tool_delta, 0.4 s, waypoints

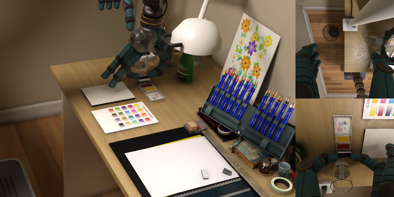R 56 996 1757, -5 100 -2, -90 -5 -43, 40, tips 0 -36 208, 37 153 215, 0 32 211, -37 155 214. L -63 825 1998, 0 100 0, 43 0 -90, 202, tips 0 120 232, 37 -117 234, 0 -117 234, -37 -117 234. Camera 1030, 4 53 85, 100 -7 0

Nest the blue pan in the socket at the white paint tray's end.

R500496505503500500496t500502499i500500500m500499499r500502497 L500500500
